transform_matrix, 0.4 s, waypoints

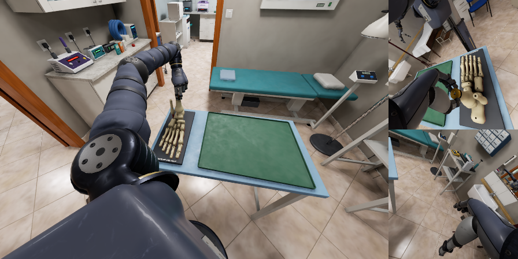R 383 -493 285, 0 0 -100, 99 -17 0, 96, tips 15 -12 123, 21 106 124, 4 106 125, -13 107 122, -28 104 102. L 423 596 190, 0 0 -100, 40 92 0, 21, tips 15 -29 124, 24 -66 125, 6 -65 125, -10 -43 56, -22 -42 51. Base. Head 51 48. Camera 100 61 592, 43 52 -74, 77 -63 0
right matrix: 0.170 0.985 0.002 0.383 0.985 -0.170 0.003 -0.493 0.003 0.002 -1.000 0.285; gripper: 0.096; thumb: 0.015 -0.012 0.123; index: 0.021 0.106 0.124; middle: 0.004 0.106 0.125; ring: -0.013 0.107 0.122; little: -0.028 0.104 0.102
left matrix: -0.916 0.401 -0.002 0.423 0.401 0.916 -0.002 0.596 0.001 -0.002 -1.000 0.190; gripper: 0.021; thumb: 0.015 -0.029 0.124; index: 0.024 -0.066 0.125; middle: 0.006 -0.065 0.125; ring: -0.010 -0.043 0.056; little: -0.022 -0.042 0.051
base: 0.000 0.000 0.000
head: 0.884 0.831

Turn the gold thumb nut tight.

right matrix: 0.169 0.986 0.003 0.383 0.986 -0.169 0.004 -0.492 0.004 0.002 -1.000 0.285
left matrix: -0.916 0.401 -0.002 0.421 0.401 0.916 -0.001 0.597 0.002 -0.002 -1.000 0.190; gripper: 0.006; thumb: 0.016 -0.034 0.123; index: 0.023 -0.063 0.124; middle: 0.006 -0.063 0.124; ring: -0.010 -0.042 0.056; little: -0.021 -0.041 0.051
head: 0.882 0.831
